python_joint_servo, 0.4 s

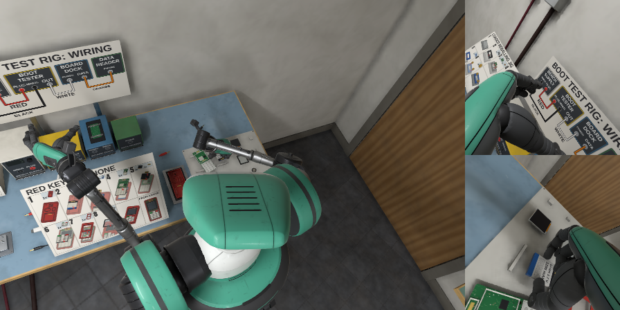R joints 31 36 -48 92 19 -113 129, 426 -288 21, -3 2 -100, -11 -99 -2, 18, tips 17 23 107, 17 69 108, 6 44 65, -9 41 57, -21 41 52. L joints 26 -9 5 133 -11 -76 73, 541 239 460, 86 -44 -27, -47 -88 -4, 96, tips 15 12 123, 21 -106 124, 4 -106 125, -13 -107 122, -28 -104 102. Torso joints 342. Base. Camera -148 215 1326, 36 -36 -86, -56 -82 11
right.servo_j([0.543, 0.629, -0.842, 1.606, 0.332, -1.979, 2.257])
right.gripper.move(0.018)
right.move_thumb(0.017, 0.023, 0.107)
right.move_index(0.017, 0.069, 0.108)
right.move_middle(0.006, 0.044, 0.065)
right.move_ring(-0.009, 0.041, 0.057)
right.move_little(-0.021, 0.041, 0.052)
left.servo_j([0.459, -0.150, 0.095, 2.324, -0.192, -1.330, 1.277])
left.gripper.move(0.096)
left.move_thumb(0.015, 0.012, 0.123)
left.move_index(0.021, -0.106, 0.124)
left.move_middle(0.004, -0.106, 0.125)
left.move_ring(-0.013, -0.107, 0.122)
left.move_little(-0.028, -0.104, 0.102)
torso.move(0.342)
base.move(0.000, 0.000, 0.000)

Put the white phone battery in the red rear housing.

right.servo_j([0.549, 0.789, -1.049, 1.901, 0.250, -1.747, 1.911])
right.gripper.move(0.004)
right.move_thumb(0.017, 0.028, 0.105)
right.move_index(0.018, 0.062, 0.105)
right.move_middle(0.006, 0.045, 0.063)
right.move_ring(-0.010, 0.043, 0.056)
right.move_little(-0.022, 0.042, 0.051)
